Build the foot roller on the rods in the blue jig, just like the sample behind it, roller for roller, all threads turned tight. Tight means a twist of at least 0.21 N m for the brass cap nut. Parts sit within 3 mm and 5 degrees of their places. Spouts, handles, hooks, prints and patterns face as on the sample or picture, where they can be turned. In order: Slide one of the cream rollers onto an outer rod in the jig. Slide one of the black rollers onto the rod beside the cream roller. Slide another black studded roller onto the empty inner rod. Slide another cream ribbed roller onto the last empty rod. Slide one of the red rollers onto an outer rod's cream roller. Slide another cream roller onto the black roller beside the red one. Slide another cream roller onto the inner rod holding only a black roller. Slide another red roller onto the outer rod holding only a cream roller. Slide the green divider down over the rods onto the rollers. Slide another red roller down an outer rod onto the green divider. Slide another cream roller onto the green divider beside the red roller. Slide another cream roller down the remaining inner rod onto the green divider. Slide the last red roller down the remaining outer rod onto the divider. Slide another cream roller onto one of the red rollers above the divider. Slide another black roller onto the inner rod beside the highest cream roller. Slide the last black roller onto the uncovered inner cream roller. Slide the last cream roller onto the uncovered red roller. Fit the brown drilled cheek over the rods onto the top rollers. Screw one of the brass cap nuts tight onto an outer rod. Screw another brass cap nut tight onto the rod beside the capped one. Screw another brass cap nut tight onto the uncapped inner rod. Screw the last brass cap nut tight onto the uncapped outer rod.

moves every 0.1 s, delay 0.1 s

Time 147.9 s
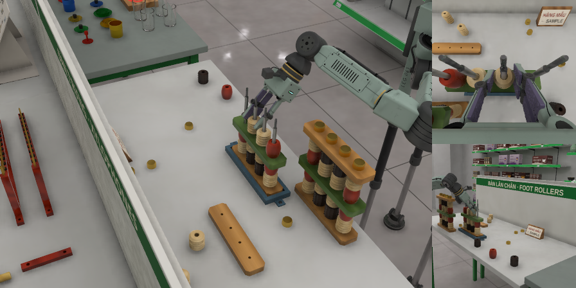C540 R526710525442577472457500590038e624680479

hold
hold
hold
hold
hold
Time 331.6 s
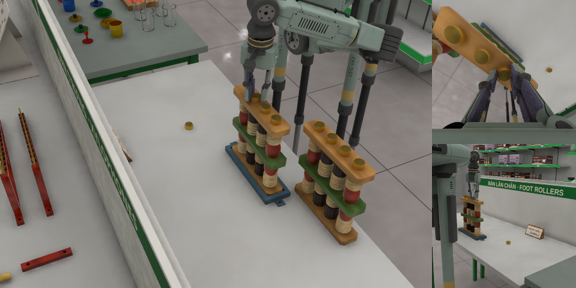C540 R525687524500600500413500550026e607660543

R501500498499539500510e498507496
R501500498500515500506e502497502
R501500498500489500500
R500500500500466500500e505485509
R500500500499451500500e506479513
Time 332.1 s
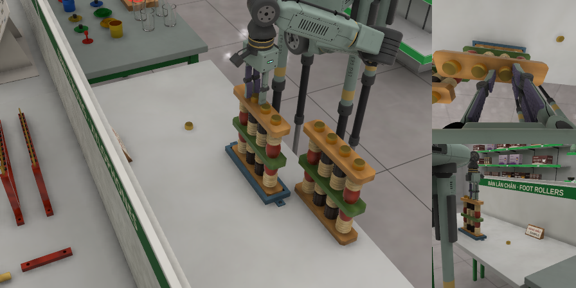C540 R526687524500600501443499582032e607661542

R500500500500445500500e506477515
R500500500500444500500
R500500500500444500500e502489507
R500500500500444500500e501498502
R500500500500444500500e500497502
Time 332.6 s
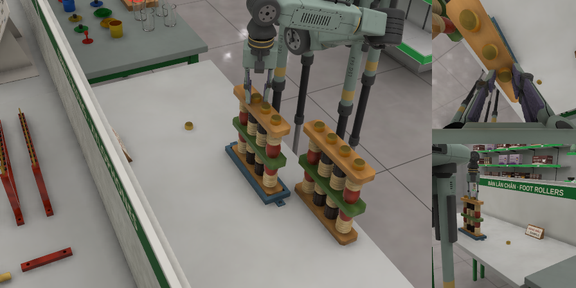C540 R526687524500600500400500499032e609652548

R500500500500445500500e500499501
R500499500500445500500e500503498
R500500500501443500500e500500500
R500500500501443500500e500500500
R500500500500444499500e500498501
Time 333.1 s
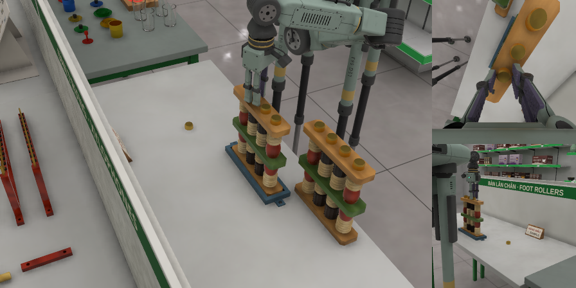C540 R526687524499600500448500414032e609651549

R500500500500445499500e500499500
R500500500500444500500e500503498
R500500500500443500500e500501500
R500500500500444500500e500499501
R500500500500444500500e500499501
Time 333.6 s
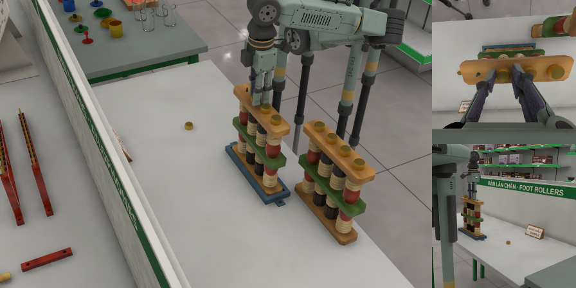C540 R526687524500600500556500417032e609651549

R500500500500444500500e500500500
R500500500501444500500e500501499
R500500500500444500500e500501499
R500500500500444500500e500501499
R500500500500443500500e499501499
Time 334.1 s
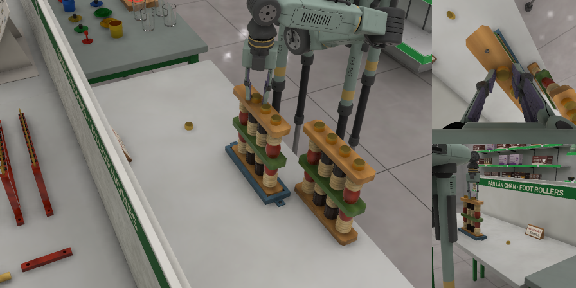C540 R526687524500600500600500494032e609651549

R500500500501444500500e499501499
R500500500501445500500e500497502
R500500500500444499500e500499501
R500500500500445499500
R500500500500451500500
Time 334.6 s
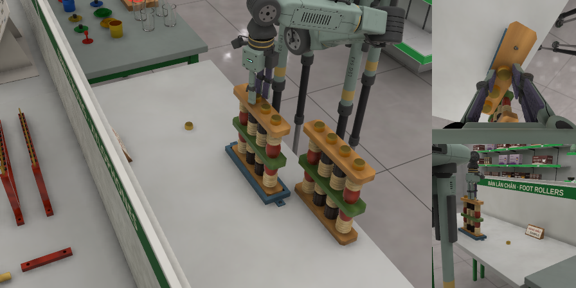C540 R526687524500600500556500583032e609651549

R501500500500459500500
R500500500500476500500
hold
hold
hold
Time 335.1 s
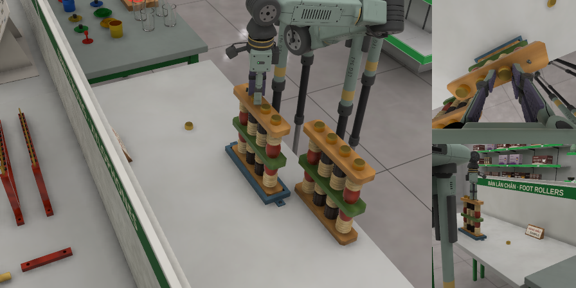C540 R526687524500600500501500600032e609646553

R500500500500509500468
R500500500500521500500
R500500500500536500500
R501500499500548500500e499521486
R501500499500554501500
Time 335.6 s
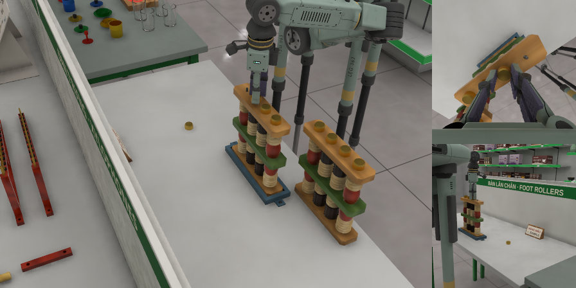C540 R525687524500600500530500595027e609650550

R501500499500556500500
R501500499499556500500e496519488
R501500499499555500500e499506496
R501500499500555500500e501499501
R501500499500556500500e500501500
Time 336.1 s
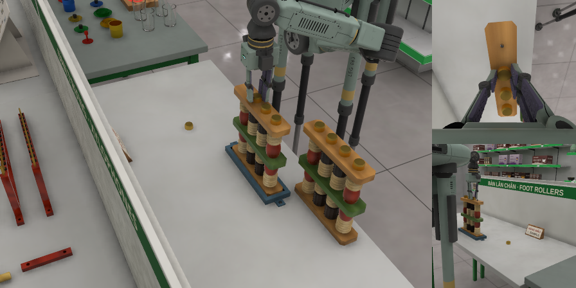C540 R526687524500600501597500525026e607660543

R501500499500555501500e501499501
R501500499499556501500e501499501
R501500499499556501500e501499501
R501500498500556500500e501499501
R501500498500555500500e500500500
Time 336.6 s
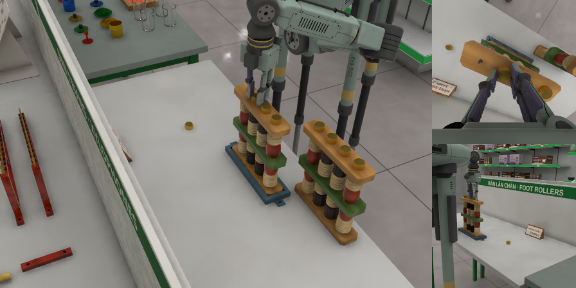C540 R525687524500600500572500430026e607660543

R502500498500555501500e502498502
R502500498500555501500e502500501
R502500498499555500500e501500500
R501501499499556500500e499504498
R501501498499557500500e500502499
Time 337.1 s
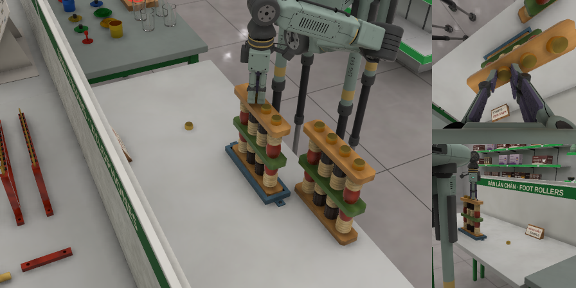C540 R525687524499600501479501402026e607660544

R501501498499555500500e501499501
R501500497499555500500e500500500
R502500498499556500500e501497502
R501500498499555500500e501499501
R501500498499556500500e501499501
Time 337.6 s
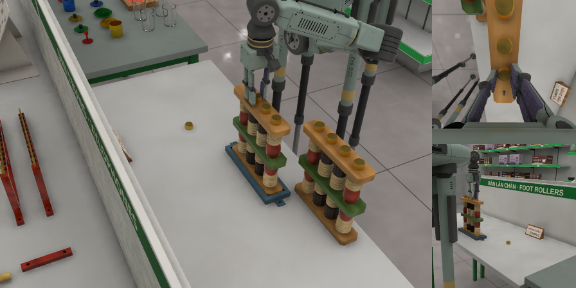C540 R525687524500600501405500468026e607660543

R501500498500555501500e501498501
R501500498500556501500e501501500
R501500498499554501500e501502500
R501500498499548501500e501501500
R501500498500538500510
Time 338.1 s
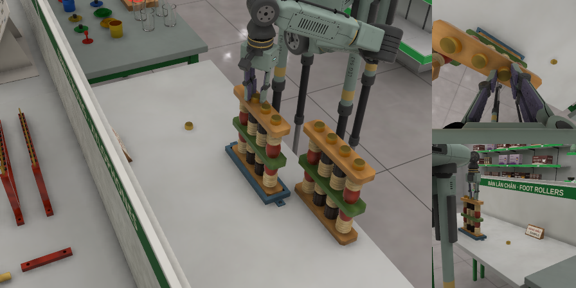C540 R525687524500600501423499564026e607660543

R501500498500515500506e500502499
R501500498500489500500
R501500500500466500500e505485509
R500500500499451500500
R500500500500444500500e505475516
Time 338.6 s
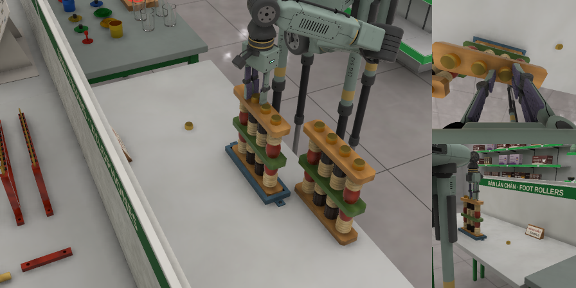C540 R526688524500600501430499571032e608659544

R500500500500444500500e503483511
R500499500500444500500
R500500500500444500500e500498501
R500500500500445500500e500500500
R500500500500444500500e499500500
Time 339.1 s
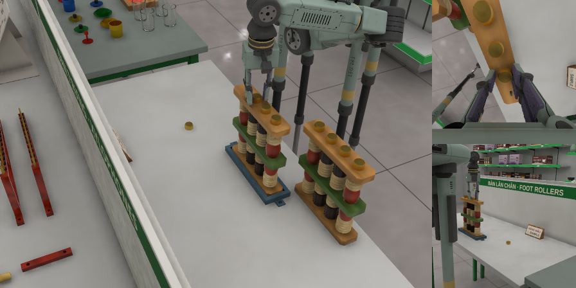C540 R526687524500600500403500477032e609651549

R500500500500444499500e499503498
R500500500501444500500e499501499
R500500500501445500500e500499501
R500500500500444500500e500499501
R500500500500445499500e500500500
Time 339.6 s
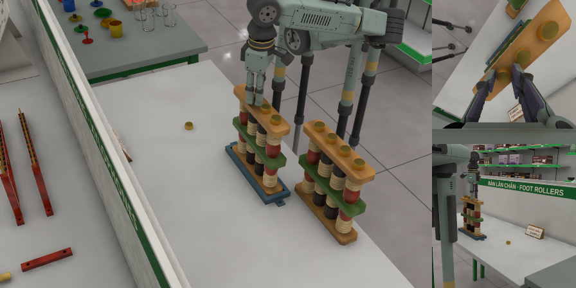C540 R526688524500600501470501405032e609651549

R500500500500444500500e500501499
R500500500500444500500e500502499
R500500500500444500500e500498501
R500500500500443500500e500499500
R500500500500444500500e500502498
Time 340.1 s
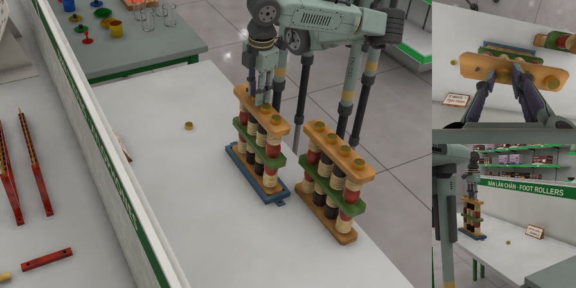C540 R526687524500600500566500425032e609651549

R500500500500444500500e500500500
R500500500501444500500e499500500
R500500500501445500500e500499501
R500500500500444500500e500499501
R500500500500443499500e499502498
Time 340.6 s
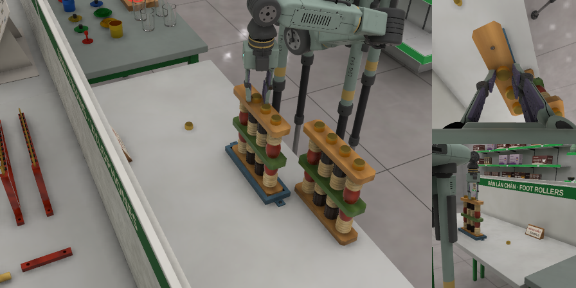C540 R526687524499600501599500516032e609651549

R500500500500443500500e500500500
R500500499500443500500e500499501
R500500500500445500500
R500500500500451500500
R501500500500460500500e500488508
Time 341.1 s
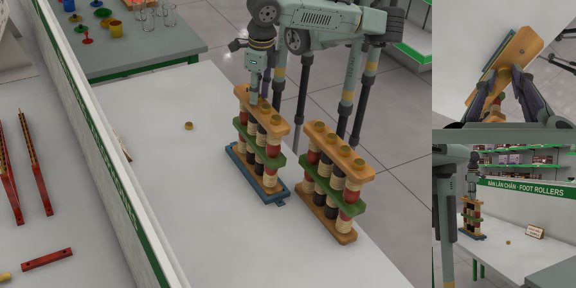C540 R526688524499600500536500593032e609650550

R500500500500476500500
R500500500
hold
hold
R500500500500509500468
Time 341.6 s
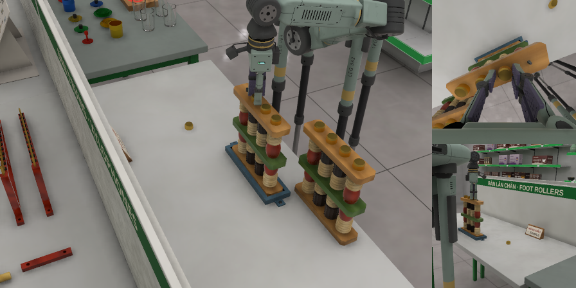C540 R526687524500600500499500600032e609646552

R500500500500520500500
R500500500500536500500
R500500499500549500500
R500500499500554500500e496524484
R500500499500555500500
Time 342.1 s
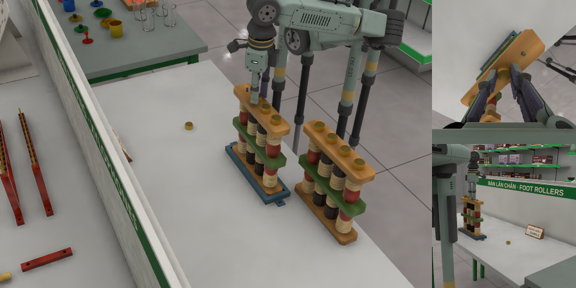C540 R526687524500600500546500589027e609654547

R501500499500557500500e497513492
R501500499500557500500e499507496
R501500500500555500500e501499501
R501500499500556500500e500500500
R501500499500555500500e501500501
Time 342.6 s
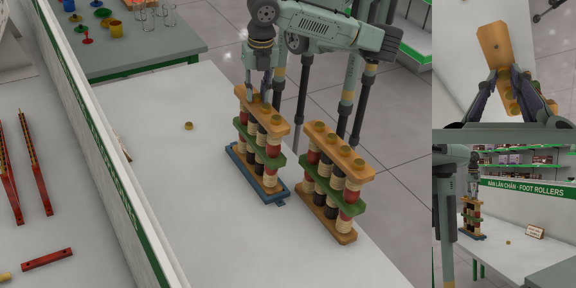C540 R525687524500600501600500497026e607660543

R501500499500556500500e501498501
R501500499500555500500e501500500
R501500499500556501500e502499501
R501500499500557501500e500501500
R502500498500556501500e502500501
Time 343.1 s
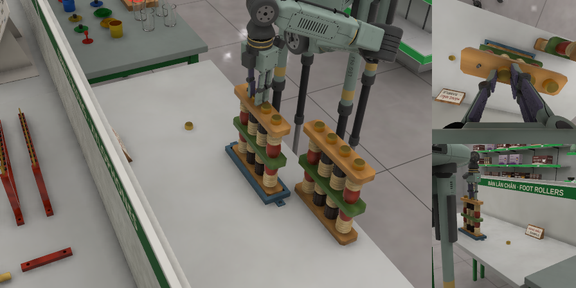C540 R525688524500600501557501418026e607660543

R502500498500557500500e502498502
R502500498499555500500e501501500
R502501498499556500500e501499501
R502501498499556500500e501499501
R502501498499556500500e501499501
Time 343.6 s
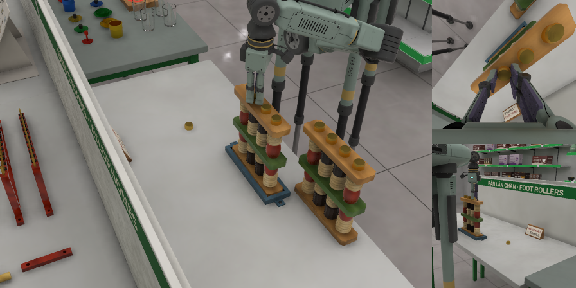C540 R525687524500600501459501409026e607660543

R501501498499556500500e501499501
R501501497499557500500e500500500
R501501497499556500500e501497502
R501501497499556500500e501499501
R502500498500556500500e501499501
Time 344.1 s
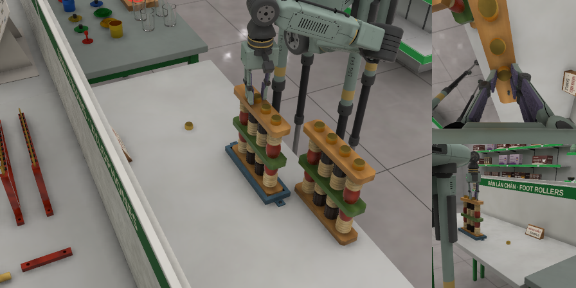C540 R525688524500600501401500488026e607660543

R501500498500556500500e501499501
R501500498499555501500e501501500
R501500498499549501500
R501500498500539500510e497512493
R501500498500514500506
